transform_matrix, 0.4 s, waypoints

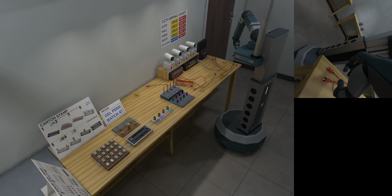R 361 -227 74, 6 45 -89, -99 13 0, 15, tips 17 26 106, 17 69 108, 6 44 74. Base. Camera -896 1890 1243, 67 -45 -59, -59 -80 -6
matrix: -0.118 -0.991 0.056 0.361 -0.882 0.130 0.453 -0.227 -0.456 0.004 -0.890 0.074; gripper: 0.015; thumb: 0.017 0.026 0.106; index: 0.017 0.069 0.108; middle: 0.006 0.044 0.074
base: 0.000 0.000 0.000

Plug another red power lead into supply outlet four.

matrix: -0.098 -0.994 0.047 0.365 -0.884 0.109 0.455 -0.221 -0.457 0.003 -0.890 0.042; gripper: 0.016; index: 0.017 0.068 0.108
